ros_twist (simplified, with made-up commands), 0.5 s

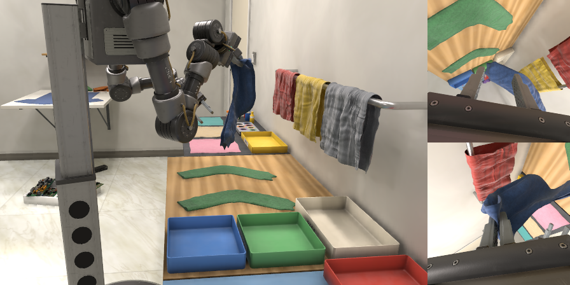R 471 -36 460, 78 42 -47, -48 -10 -87, 6. L 426 186 221, 30 -81 -50, 73 -14 67, 50. Base. Camera -136 -1211 537, 38 88 -28, 92 -39 1

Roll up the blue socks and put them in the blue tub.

right_twist: {linear: {x: 0.013, y: -0.013, z: -0.001}, angular: {x: -0.01, y: 0.00, z: -0.10}}
right_gripper: {position: 0.003}
left_twist: {linear: {x: -0.001, y: -0.038, z: 0.004}, angular: {x: -0.03, y: 0.05, z: 0.15}}
left_gripper: {position: 0.057}
cmd_vel: {linear: {x: 0.000, y: 0.000}, angular: {z: 0.000}}
